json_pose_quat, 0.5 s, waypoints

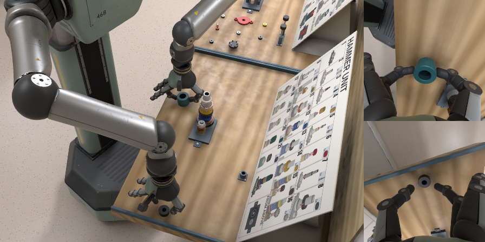R 585 -274 843, -1 0 -100, -98 -18 1, 42, tips 0 -31 145, 23 98 133, 0 29 147, -23 100 131. L 340 75 816, 1 0 -100, 87 50 0, 38, tips 0 30 128, 23 -102 129, 0 -25 131, -23 -102 129. Camera 1014 -663 1945, -42 46 -78, 74 67 0
{"right": {"position": [0.585, -0.274, 0.843], "rotation": [0.003, 0.768, -0.640, -0.002], "gripper": 0.042, "thumb": [0.000, -0.031, 0.145], "index": [0.023, 0.098, 0.133], "middle": [0.000, 0.029, 0.147], "ring": [-0.023, 0.100, 0.131]}, "left": {"position": [0.340, 0.075, 0.816], "rotation": [0.004, 0.502, 0.865, 0.001], "gripper": 0.038, "thumb": [0.000, 0.030, 0.128], "index": [0.023, -0.102, 0.129], "middle": [0.000, -0.025, 0.131], "ring": [-0.023, -0.102, 0.129]}}

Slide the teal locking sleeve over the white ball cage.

{"right": {"gripper": 0.041, "thumb": [0.000, -0.030, 0.145], "index": [0.023, 0.102, 0.130], "middle": [0.000, 0.028, 0.147], "ring": [-0.023, 0.104, 0.128]}, "left": {"position": [0.345, 0.074, 0.855], "gripper": 0.023, "thumb": [0.000, 0.029, 0.132], "index": [0.023, -0.094, 0.137], "middle": [0.000, -0.015, 0.127], "ring": [-0.023, -0.093, 0.137]}}
